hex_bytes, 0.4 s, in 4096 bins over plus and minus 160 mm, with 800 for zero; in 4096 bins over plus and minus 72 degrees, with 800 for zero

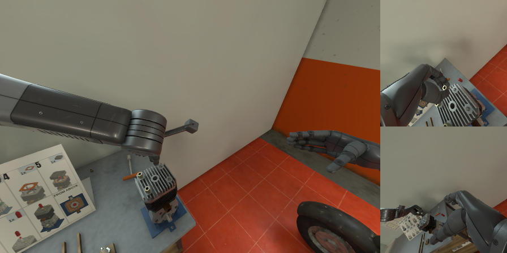R 303 268 252, -97 17 -15, -14 6 99, 96, tips 15 -12 123, 21 106 124, 4 106 125, -13 107 122, -28 104 102. L -113 362 300, -1 100 0, 41 1 -91, 4, tips 15 -37 124, 24 -55 125, 6 -56 125, -10 -42 56, -22 -42 51. Base. Camera 638, 0 61 79, 100 0 0

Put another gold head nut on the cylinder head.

8087FD80F80080080000080080080080080080080080080080080080080080080086883280E8018017E8FFF800800800800800800800800800800800800800800800800800800
